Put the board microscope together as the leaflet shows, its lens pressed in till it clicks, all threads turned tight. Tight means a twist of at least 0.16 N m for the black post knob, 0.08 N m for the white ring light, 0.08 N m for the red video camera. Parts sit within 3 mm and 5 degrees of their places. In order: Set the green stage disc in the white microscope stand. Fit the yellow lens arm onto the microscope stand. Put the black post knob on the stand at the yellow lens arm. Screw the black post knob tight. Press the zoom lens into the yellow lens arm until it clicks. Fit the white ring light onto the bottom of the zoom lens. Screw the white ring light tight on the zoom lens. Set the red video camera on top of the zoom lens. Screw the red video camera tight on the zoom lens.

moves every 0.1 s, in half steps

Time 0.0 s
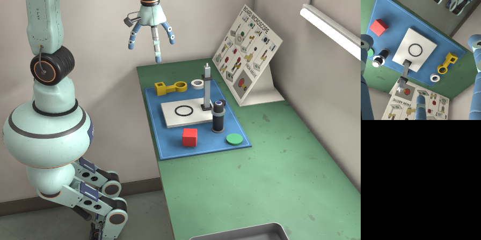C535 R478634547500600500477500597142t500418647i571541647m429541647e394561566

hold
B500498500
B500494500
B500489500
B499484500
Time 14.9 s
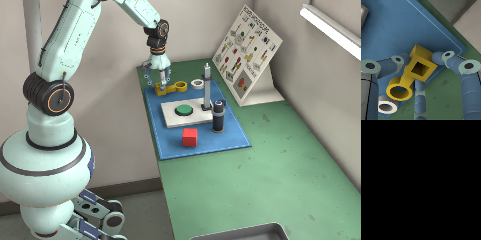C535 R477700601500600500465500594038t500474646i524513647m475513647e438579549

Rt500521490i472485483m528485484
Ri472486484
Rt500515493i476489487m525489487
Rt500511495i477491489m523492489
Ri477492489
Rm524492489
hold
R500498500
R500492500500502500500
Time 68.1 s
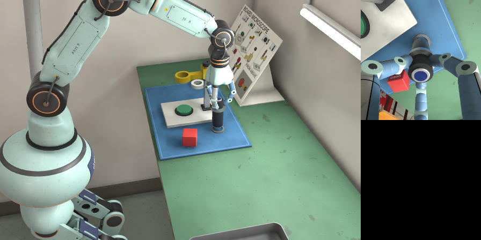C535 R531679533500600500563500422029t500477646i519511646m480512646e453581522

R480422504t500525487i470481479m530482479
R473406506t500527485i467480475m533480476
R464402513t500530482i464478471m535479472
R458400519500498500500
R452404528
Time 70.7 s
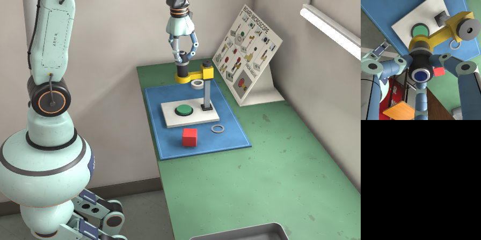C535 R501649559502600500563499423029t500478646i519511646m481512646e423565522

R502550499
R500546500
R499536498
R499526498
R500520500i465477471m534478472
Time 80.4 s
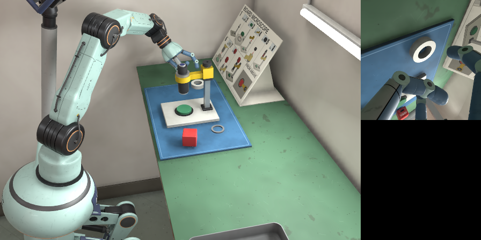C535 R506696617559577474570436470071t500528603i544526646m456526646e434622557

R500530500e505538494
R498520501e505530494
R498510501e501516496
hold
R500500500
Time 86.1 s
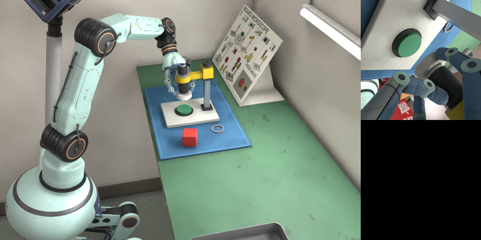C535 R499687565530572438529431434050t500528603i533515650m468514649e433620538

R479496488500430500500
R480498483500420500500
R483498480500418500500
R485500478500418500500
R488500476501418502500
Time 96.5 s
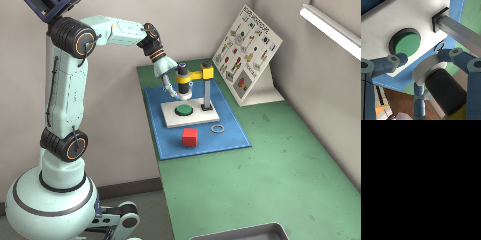C535 R498688562550575457556434450055t500469644i534517646m466516646e419612518

R490500482501418502500
R493500483501422502500
R495500485501426502500
R498502486501436502500
R500500487500446500500
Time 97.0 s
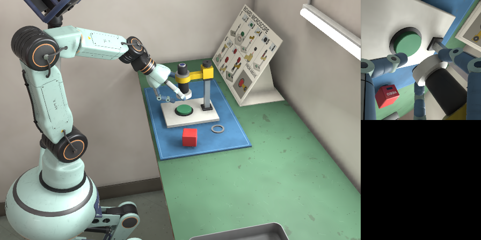C535 R497688559565576505575435506055t500469644i534518646m466516646e398610499

R501500489500456500500
R503500491501464502500
R504500492501470502500
R504498492500474500500
R504498492500476500500
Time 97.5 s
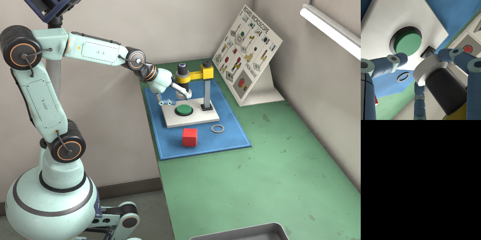C535 R497688557560576526568435532055t500469644i534517646m466516646e388610502

R504500492501478502500
R505500494501478502500
R505500494501474502500
R506500494501468502500
R506500494501462502500
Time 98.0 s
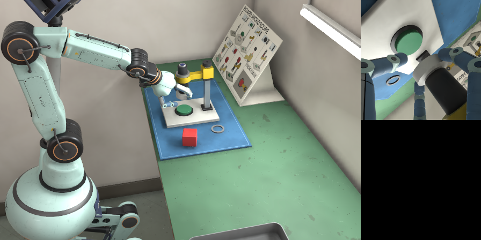C535 R498688556551576540558435549055t500469644i535517646m466516646e387610510

R510502493501454502500
R513500494503444501500
R517498493503432501500
R521498493501422502500
R522500497501418502500
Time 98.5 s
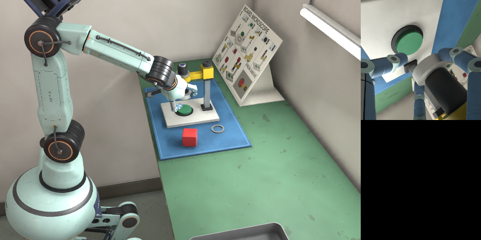C535 R500688555521577561522436573055t500469644i535517646m467516646e405610518

R523500499501418502500
R519500500501426502500
R517500501501438502500
R513500502501456502500
R509500501501474502500
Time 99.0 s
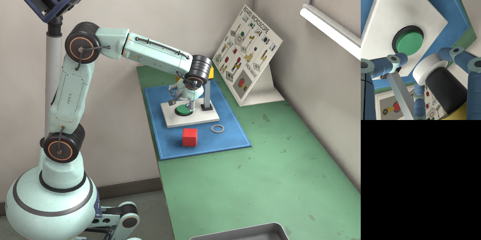C535 R503688555481577561475437573055t500469644i536517646m467516645e431616518

R506500500501486502500
R504500501
hold
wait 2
R504502499
R503504497502506499500t500497501i491498498m507499499
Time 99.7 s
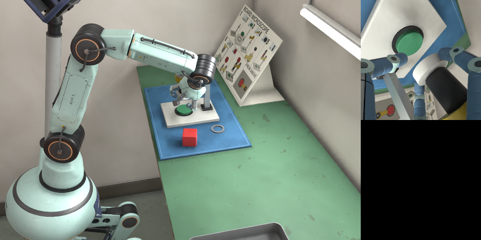C535 R503688555477577559471436571055t500469644i536517646m468516645e434617518

R500504494502518499500t500489502i499503500m498504501
R496504493501532502500t500483502i505507500m491507501
R490502495501552502500t500485501i507506500m490507500
R482500497500570500500i507506500m491505500
R477498501500582500500i504503500m496502500
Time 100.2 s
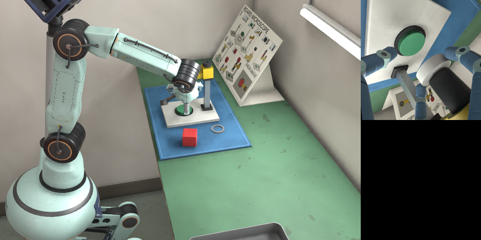C535 R502689554497576564494436576078t500452646i541523646m460523646e419612518

R476500505500584500500i501501500
R479500507500580500500
R483500507500574500500
R488500508500564500500
R490500507500554500500
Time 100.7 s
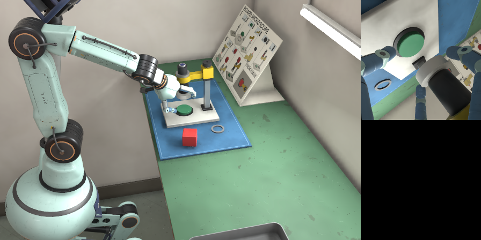C535 R498689555544576547551435557083t500451646i543525646m457524646e390610514

R492500509500544500500
R496498508502536499500
R498498507502530499500
R496500508500526500500
R496500508501526502500
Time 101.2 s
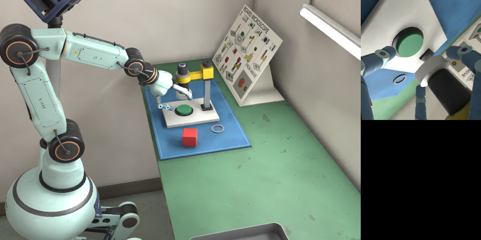C535 R496689557558576530566435537083t500451646i543525646m457524646e386610504

R498500507501526502500
R498502507500528500500
R498502507500532500500
R497500509500538500500
R499500511500546500500
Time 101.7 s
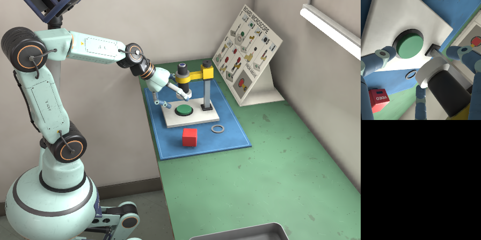C535 R496689558564576513574435516083t500451646i543525646m457524646e394611498

R502500514502560499500
R503500518502570499500
R506500519500578500500
R508500520500584500500
R510502520499588498500
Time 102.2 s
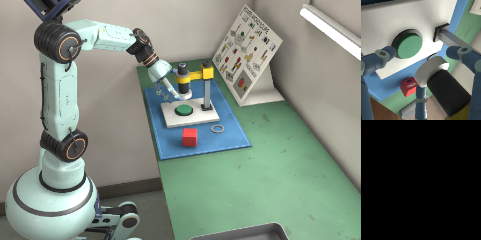C535 R497688562558576471567435465083t500451646i543525646m457524646e415611513

R514502517499588498500
R517500514500588500500
R520500511500588500500
R519502509500580500500
R518500505499566498500
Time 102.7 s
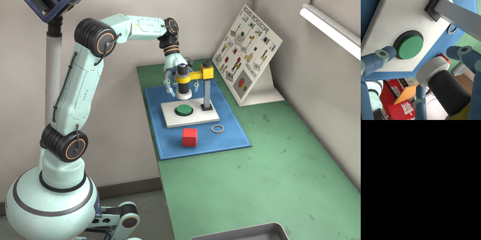C535 R500688565523576439525435428083t500451646i543525646m457524646e435621538

R513500500499546498500
R508500500500528500500
R502500499500512500500
hold
hold
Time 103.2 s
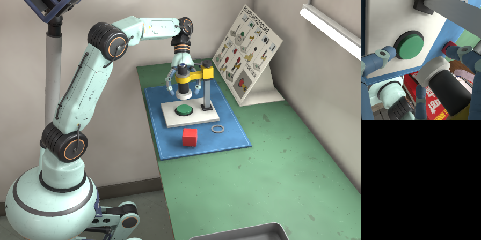C535 R501689565503576435501435424083t500451646i543525646m457524646e441626543

R502498499500500500500
hold
R500500500
Rt500506500i495497500m505497500
R499498498t500512500i490494500m511494500
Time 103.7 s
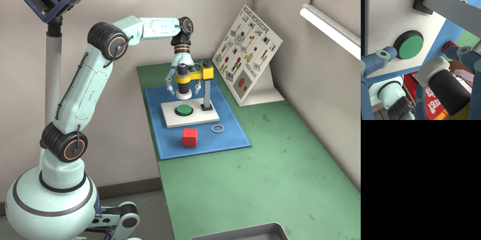C535 R502688565503576435501435424078t500454646i541524646m459523647e441626543

R499498496500498500500t500512500i490494500
R499498496500492500500t500511500i490494500m510494500
R496496495500480500500t500499500i499499500m502499500
R492498494500462500500t500500499i495497498m507498498
R488498495500446500500t500504498i490495497m512496496
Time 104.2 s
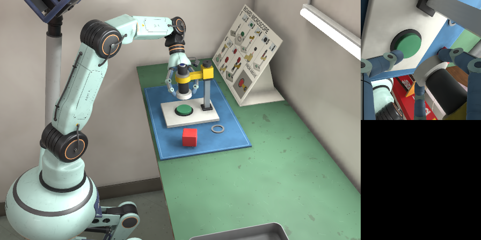C535 R501688564517576437517435426061t500463646i534518646m464517646e437622540

R485498492500430500500t500507498i488495497m514495496
R484500490500420500500
R484500488500416500500
R486500488498416501500
R489500485498418501500
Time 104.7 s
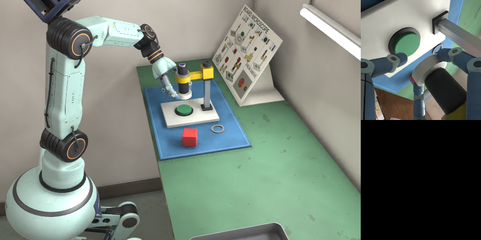C535 R498688562554575461560434455054t500469644i534516646m465515645e419612518

R491500484501418502500
R495500483501420502500
R497500484501426502500
R498500488501436502500
R501502489501446502500
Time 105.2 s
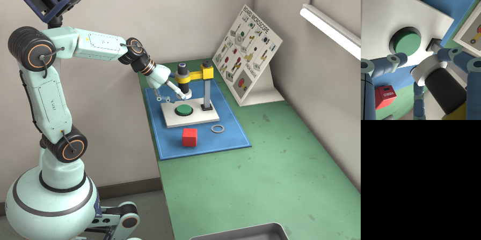C535 R497688559565575505575434506054t500469644i534516646m466515645e398610499

R503500491500456500500i489497497
R504500492500464500500
R505500494500468500500
R505500494500472500500
R503500495500476500500
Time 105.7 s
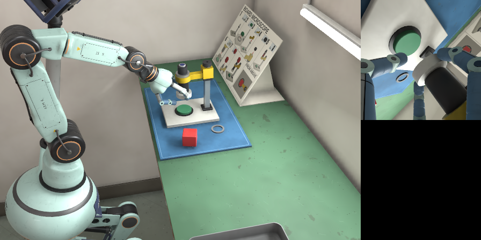C535 R497688557559576528568434533054t500469644i535515646m467515645e388610502

R503500495498476501500
R505500494498474501500
R505500494500472500500m511498498
R505500494500468500500
R506500494500462500500
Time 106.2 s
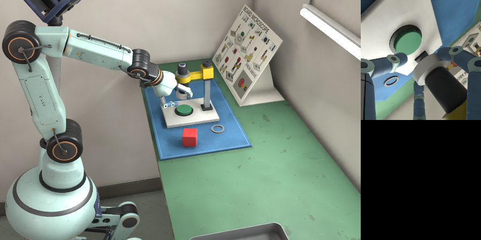C535 R498688556549576542557435550054t500469644i535515646m467515645e387610510

R508502493500452500500
R512500492500442500500
R515500493500432500500
R517500495498422501500
R520500496498418501500
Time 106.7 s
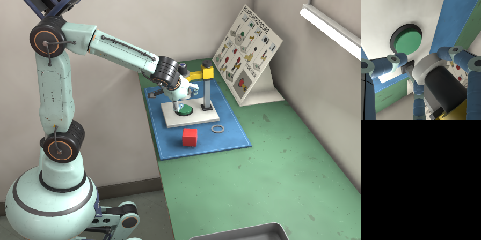C535 R501687555516576562517436575054t500469644i536514646m468514645e406610518

R520500498500418500500
R517500501500424500500
R515502502499436503500
R509502501499454503500
R506500500500474500500
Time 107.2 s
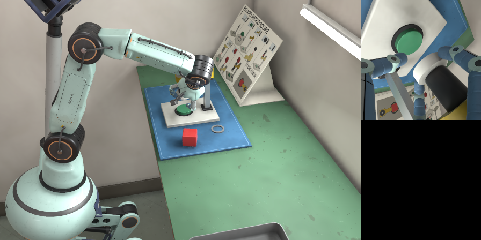C535 R503687555479577561474436572054t500469644i537515646m469514645e432616518

R503500501500488500500
hold
hold
hold
R501502497i487496497
R501504496498504501500t500497501i490498499m506500499
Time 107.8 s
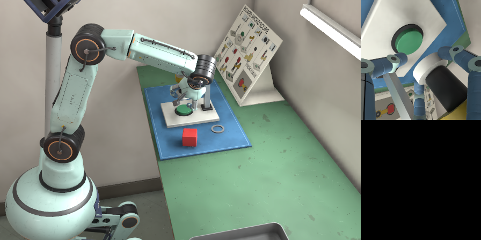C535 R503688555478576561471436571054t500469644i537515646m469515645e434617518

R498504492498516501500t500489502i499503500m497505501
R493504492499532503500t500483502i506507501m490509501
R487504493501552502500t500485501i507508500m489508500
R480504498500570500500i506508500m491506500
R477502501500580500500i502504500
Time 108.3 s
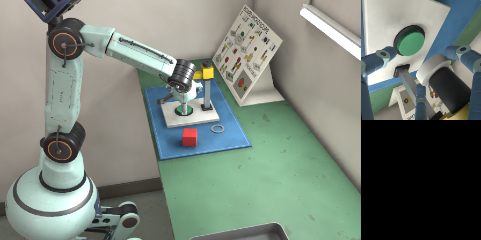C535 R501688554507576565507435576082t500451646i543524646m458524646e419612518

R476500503500584500500
R479500507498580501500
R482500508500576500500
R486500509500564500500
R490500507500552500500
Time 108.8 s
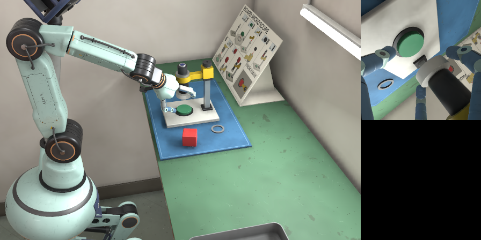C535 R497689555547576545554435554083t500450646i543525647m457525646e390610514

R494500508500544500500
R494498508500536500500
R496498508500530500500
R496500508502526499500
R496502508501526502500
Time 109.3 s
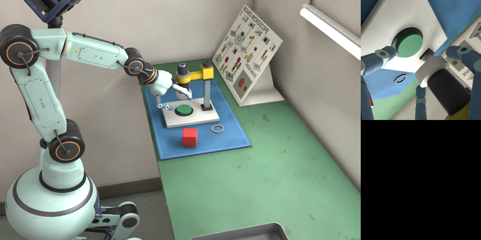C535 R496689557559575529567434535083t500450646i543525647m457525646e386610504

R498502507501526502500
R498500507500528500500
R496500508500532500500
R499500509500538500500
R501502510500548500500
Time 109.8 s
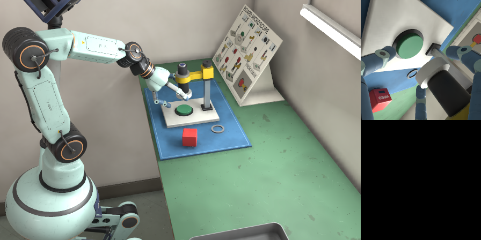C535 R496689558564576513574435516083t500450646i543525647m457525646e394611498

R502500514500560500500
R503500518502570499500
R504500520501578497500
R508500520499584498500
R512500519500586500500
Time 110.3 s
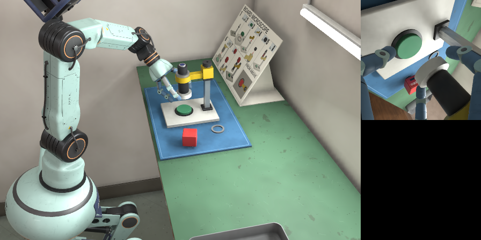C535 R497688562556575466564434459083t500450646i543525647m457525646e415611513

R514502517500588500500
R517502514500588500500
R519500513500588500500
R519500509499578498500
R518500503499568498500
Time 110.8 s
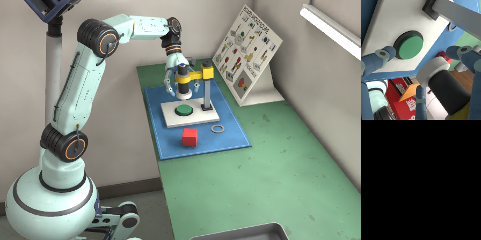C535 R501688565515576437515435426083t500450646i543525647m457525646e435621538

R513500500500548500500
R508500500500526500500
R504500499500512500500
hold
hold
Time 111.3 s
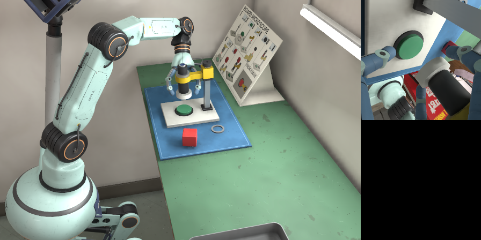C535 R502688565503576435501435424083t500450646i543525647m457525646e441626543

hold
R499498498t500512500i490494500m510494500
hold
R499496496500492500500t500512500i490494500m510494500
R496496495500480500500t500499500i499500500m501500500
R490498495500462500500t500501500i497498499m505498499
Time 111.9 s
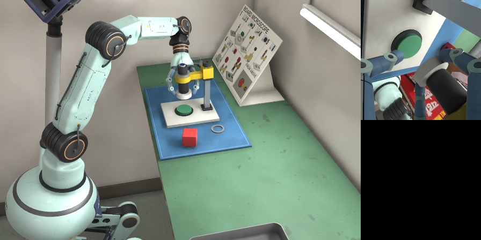C535 R501688564506576435504435424062t500463646i534519647m463519647e439624542

R488498495500444500500t500504499i492496498m510496498
R485498492500430500500t500509497i488493496m515494496
R484500490500422500500t500508498
R484500490500416500500t500504499m514496497
R486500488500416500500
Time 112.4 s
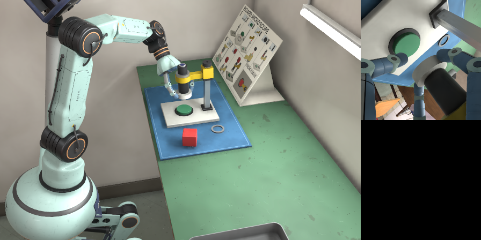C535 R499688562547575453552434445054t500470644i533516645m464516646e423613524

R489500485500416500500
R491500484499418503500
R493500483499422503500
R497500484501426502500
R498502486501436502500
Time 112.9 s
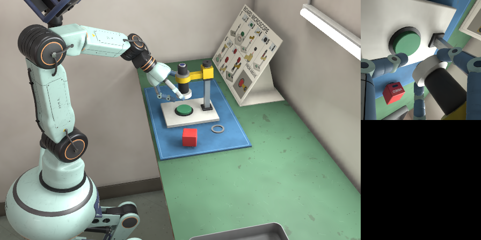C535 R497688560565575493575434493054t500470644i534515645m465516646e402610500

R501502489500446500500
R501500491500456500500
R502500493501464502500
R505500494500470500500
R505498494500474500500
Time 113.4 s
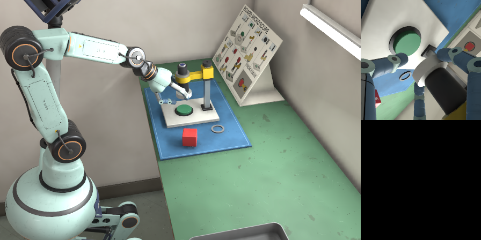C535 R497688557561575524570434528054t500470644i534515645m465516646e389610501

R505500494500476500500
R505500494500476500500
R503500495498474501500
R505500494498472501500
R505500494500468500500
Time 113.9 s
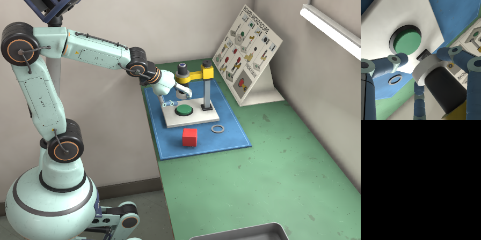C535 R498688557555576536563435543054t500470644i535515645m466516646e387610508

R506502494500462500500
R508502493498452501500
R510500493500442500500
R515500493500432500500
R519500494500424500500
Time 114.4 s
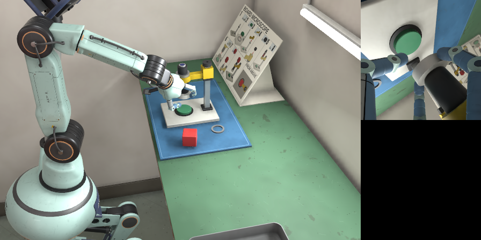C535 R500687555530576558533435569054t500470644i535514645m467515646e400609518

R520500496498418501500
R520500498498418501500
R518500498500424500500m510498498
R515502502500436500500
R511502503498456501500
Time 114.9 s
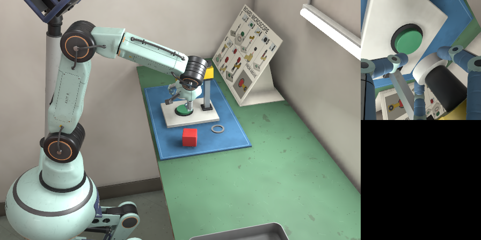C535 R503687555485577563480436574053t500470644i536514646m468515646e429615518

R507500502498474501500
R503500501500488500500
R502502499
hold
hold
R501502497i487496497
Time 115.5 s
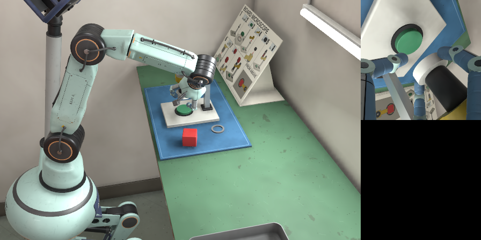C535 R503687555478576560471436571054t500470644i536515646m468515646e434617518

R501504496498502501500t500497500i490498498m507499498
R500504494498514501500t500489502i498503500m499504500
R496506493498530501500t500483502i506507501m491507501
R489504493500548500500t500484502i507508501m489508501
R482502497500564500500i506508501
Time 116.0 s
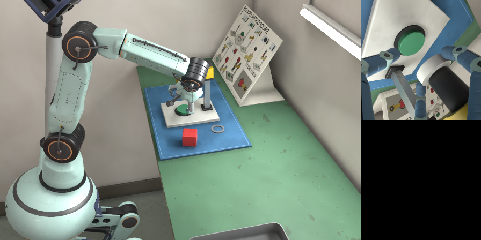C535 R503688554491576564487435575074t500454646i541521647m461522647e426614518

R477500501500576500500
R478500503500582500500t500499500i501502500
R478500505501582502500
R482500508500576500500i499500500
R486502509498564501500
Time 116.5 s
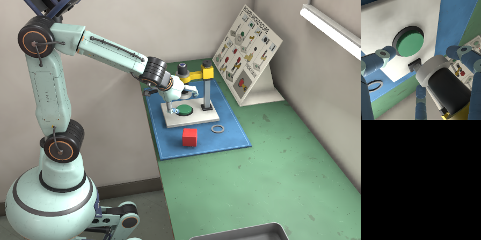C535 R499688555537576554542435563083t500450647i543525647m457525647e395609517

R488500508498554501500
R492500509500546500500
R494498508502538499500
R496500508502532499500
R498500507500526500500
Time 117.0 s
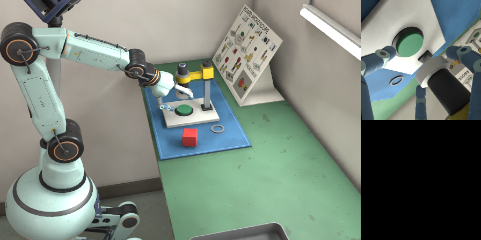C535 R497689556556576535563434541083t500450647i543525647m457525647e386610506

R497500505500524500500
R495500506501524502500
R495500506501526502500
R498502507500528500500
R499502509500532500500
